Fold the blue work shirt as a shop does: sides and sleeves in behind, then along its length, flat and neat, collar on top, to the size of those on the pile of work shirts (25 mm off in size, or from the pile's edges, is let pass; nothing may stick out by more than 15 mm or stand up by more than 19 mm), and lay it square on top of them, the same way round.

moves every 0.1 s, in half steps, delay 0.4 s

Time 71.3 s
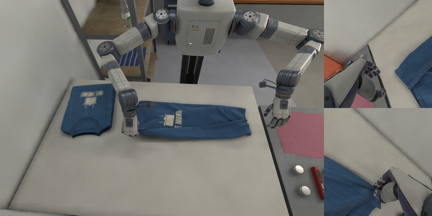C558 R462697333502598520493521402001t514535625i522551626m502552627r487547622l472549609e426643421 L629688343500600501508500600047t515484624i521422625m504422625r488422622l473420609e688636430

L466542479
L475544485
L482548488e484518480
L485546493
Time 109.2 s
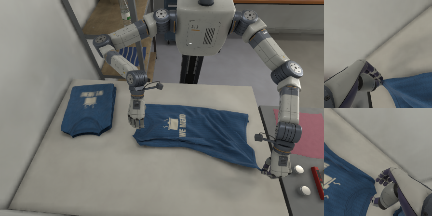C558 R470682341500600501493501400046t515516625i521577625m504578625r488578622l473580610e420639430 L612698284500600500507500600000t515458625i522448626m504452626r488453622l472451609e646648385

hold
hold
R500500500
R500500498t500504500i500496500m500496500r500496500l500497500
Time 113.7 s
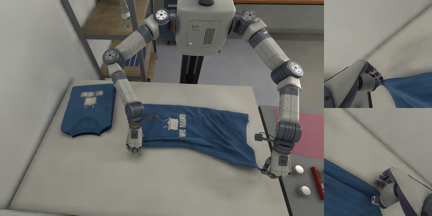C558 R466710318500600500493500400031t514522624i521568625m504567625r488567622l472572610e431651416 L612698284500600500507500600000t515458625i522448626m504452626r488453622l472451609e646648385

Ri500496500m500495500r500494500l500494500
Ri500496500m500495500r500494499l500494500
Ri500496500m500495500r500494499l501493499
Ri500496500m500495500r500494500l501493499
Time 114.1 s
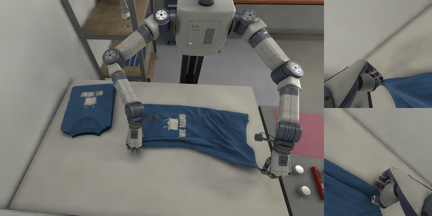C558 R466710318500600500493500400025t515522624i521563625m504561625r488559622l472566610e431651416 L612698284500600500507500600000t515458625i522448626m504452626r488453622l472451609e646648385

Ri500496500m500495499l500494500
Ri500496500m500494499l500496500
Ri500495500m500495500l500496500
Ri500495500
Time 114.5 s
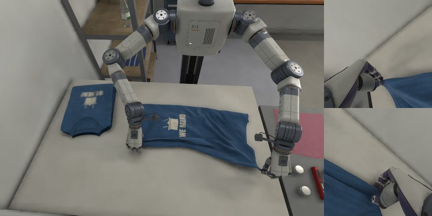C558 R466710317500600500493500400019t515522624i521558625m504554626r487550621l472556609e431651416 L612698284500600500507500600000t515458625i522448626m504452626r488453622l472451609e646648385

Ri500495499l500498500
Ri500495499
Rt501519497i499493497m500496498
R500510502t503533490i498487494m501492496
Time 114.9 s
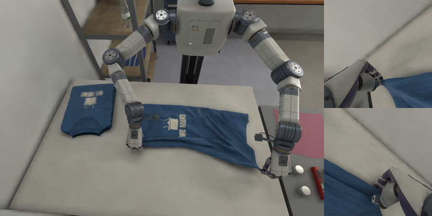C558 R466710317500600500493500400013t515522624i521553625m504548625r488547622l472551609e431651416 L612698284500600500507500600000t515458625i522448626m504452626r488453622l472451609e646648385

Rt505542482i498482490m501490494
Rt505538482
Ri496482491
Rt505538482i497481490
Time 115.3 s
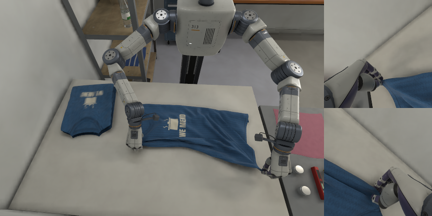C558 R466710317500600500493500400006t515525624i521547624m504545625r488547622l472549609e431651416 L612698284500600500507500600000t515458625i522448626m504452626r488453622l472451609e646648385

Rt505539482i497479489
Rt505540481
hold
hold
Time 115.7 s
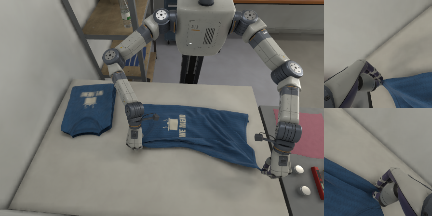C558 R466710318500600500493500400000t515531623i521546624m505546625r488547622l472549609e431651416 L612698284500600500507500600000t515458625i522448626m504452626r488453622l472451609e646648385

hold
R498502500 L502492502
R498494502 L503482507
R497484504 L504474511
R495474503 L505470515
R495468505 L507466518
R496468507 L508464520
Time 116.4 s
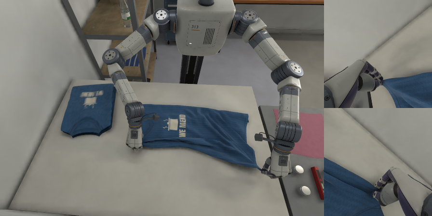C558 R466710318500600500493500400000t515531624i521546624m505546625r488547622l472549609e431651416 L612697285500600500507500600000t515458625i522448626m504452626r488453622l472451609e646648385

R496470509 L505464524
R495470513 L507462526
R494470517 L505464527
R496472522 L504466529
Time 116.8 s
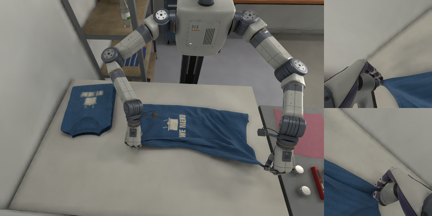C558 R465705319500600500493500400000t515531624i521546624m505546625r488547622l472549609e429648418 L613690288500600499507501600000t515458625i522448626m504452626r488453622l472451609e652645388

R496476522 L505470527
R496478520 L503474525
R496482518 L503480523
R499488516 L502486519
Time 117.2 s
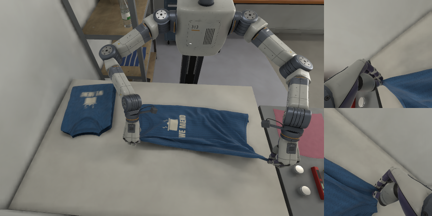C558 R464699321500600500493500400000t515531624i521546624m505546625r488547622l472549609e427646420 L614683293500600499507501600000t515458625i522448626m504452626r488453622l472451609e656643390

R498494510 L502492511
hold
hold
hold
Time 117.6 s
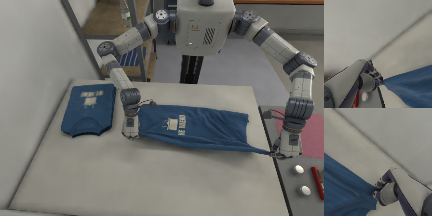C558 R463694326500600500493500400000t515531624i521546624m505546625r488547622l472549609e425644423 L615677299500600499507501600000t515458625i522448626m504452626r488453622l472451609e660642393

hold
hold
hold
hold
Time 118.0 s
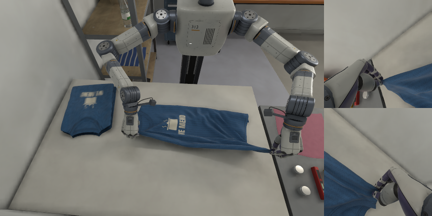C558 R463693327500600500493500400000t515532624i521546624m505546625r488547622l472549609e424644424 L615676300500600500507500600000t515458625i522448626m504452626r488453622l472451609e661641394

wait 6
R501494506 L500492508
R499486514 L503482517
R498478520 L503474525e518484512
R499476524 L504470531
R499472526 L503468535
R500470531 L504464540502502500500
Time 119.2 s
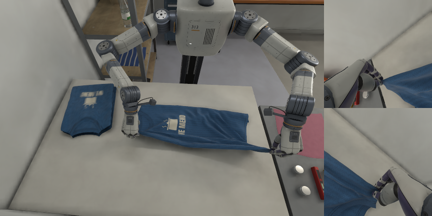C558 R463693328500600500493500400000t515532624i521547624m505546625r488547622l472549609e424644424 L615675301500600500507500600000t515458625i522448626m504452626r488453622l472451609e662641394

R499466535 L505460544
R500464539 L505456548
R500460539e484476527 L506454550
R500460541 L506452552
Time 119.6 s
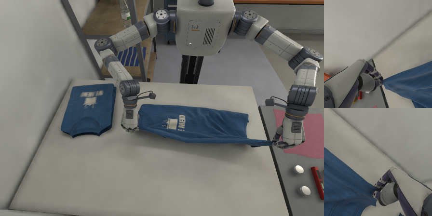C558 R463687333500600500493500400000t515532624i521547624m505546625r488547622l472549609e421642428 L616669308500600500507500600000t515458625i522448626m504452626r488453622l472451609e666638397

R499458543 L505450554
R501458547 L505448558
R500456549 L506446560
R500456549 L506446560
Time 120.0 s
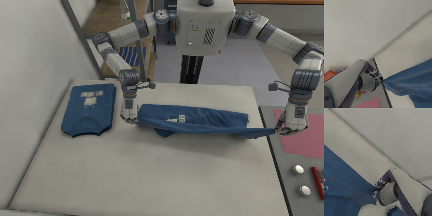C558 R463678342500600499493499400000t515532624i521547624m505546625r488547622l472549609e417637435 L617658320500600500507500600000t515458625i522448626m504452626r488453622l472451609e673634404

R500458549504500499500 L506446560e520472524
R503458547 L506448560
R503460547506498499500 L506448560
R501460547 L504448560
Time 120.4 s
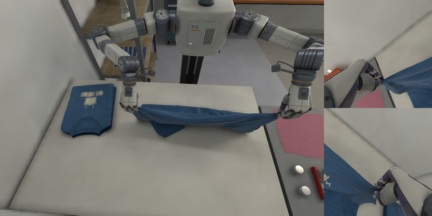C558 R463670352500600500493499400000t515532624i521547624m505546625r488547622l472549609e415634441 L618648331500600500507500600000t515458625i522448626m504452626r488453622l472451609e676631408

R501462547506500499500 L505450558
R503462547 L505452556
R503464544504500501500 L506454552
R502466541506500501500 L504458552
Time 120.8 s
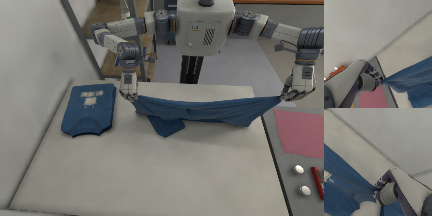C558 R464661362500600503494503400000t515532624i521547624m505546625r488547622l472549609e413631447 L620636345500600500507500600000t515458625i522448626m504452626r488453622l472451609e680627413

R500470539506500499500 L505462548
R501474535 L503464544
R502476531502500498500 L502468539
R502478529504500499500 L503472533
